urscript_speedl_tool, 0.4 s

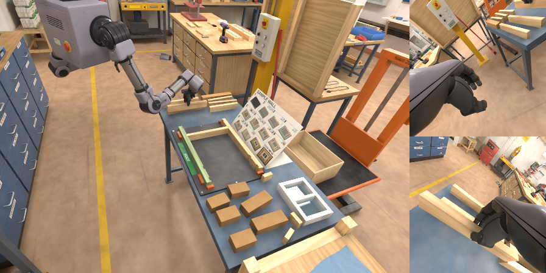R -55 802 1311, 0 100 0, -38 1 92, 14, tips 15 33 124, 22 61 125, 5 61 125, -11 40 59, -27 39 54. L -554 733 1599, 0 100 0, -92 0 -40, 35, tips 15 -22 124, 23 -72 125, 5 -72 125, -11 -40 66, -27 -38 59. Base. Camera 894, 5 64 77, 100 -8 0

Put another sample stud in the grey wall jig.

speedl(in_tool([-0.042, -0.175, -0.045, 0.17, 0.00, 0.00]), a=5) # right
rq_move(254) # right
set_thumb([0.000, -0.003, 0.001]) # right
set_index([0.000, 0.003, 0.001]) # right
set_middle([0.000, 0.002, 0.000]) # right
set_ring([0.000, 0.003, -0.006]) # right
set_little([-0.001, 0.003, -0.006]) # right
speedl(in_tool([0.000, 0.000, 0.000, 0.00, 0.00, 0.00]), a=5) # left
rq_move(162) # left
set_thumb([0.000, 0.000, 0.000]) # left
set_index([0.000, 0.000, 0.000]) # left
set_middle([0.000, 0.000, 0.000]) # left
set_ring([0.000, 0.000, 0.000]) # left
set_little([0.000, 0.000, 0.000]) # left
set_base([0.000, 0.000, 0.000])
